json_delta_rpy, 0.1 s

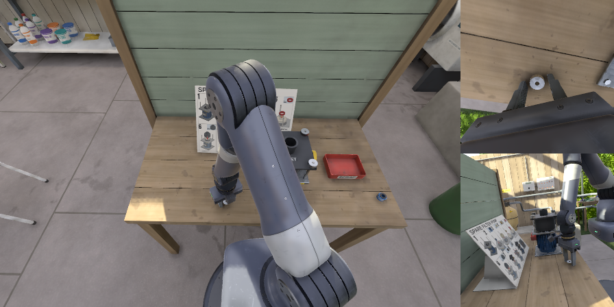R 346 184 18, -1 0 -100, 48 -87 0, 44. Base. Camera 14 157 799, 59 2 -81, 4 -100 0

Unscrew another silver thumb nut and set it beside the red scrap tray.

{"arm": {"position": {"x": 0.3, "y": 0.0, "z": 9.9}, "rotation": {"roll": 0.0, "pitch": 0.0, "yaw": -0.7}}}
